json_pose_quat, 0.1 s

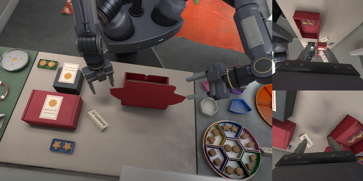R 361 -343 105, 31 0 -95, -6 100 -3, 75. L 557 -73 253, -36 -61 -71, 86 -50 0, 60. Base. Camera 710 -402 811, -36 24 -90, 42 91 7
{"right": {"position": [0.361, -0.343, 0.105], "rotation": [0.155, -0.034, 0.987, -0.007], "gripper": 0.075}, "left": {"position": [0.557, -0.073, 0.253], "rotation": [0.191, 0.801, 0.460, -0.332], "gripper": 0.060}, "base": [0.000, 0.000, 0.000]}

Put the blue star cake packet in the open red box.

{"right": {"position": [0.377, -0.395, 0.110], "rotation": [0.145, -0.113, 0.983, -0.001]}}
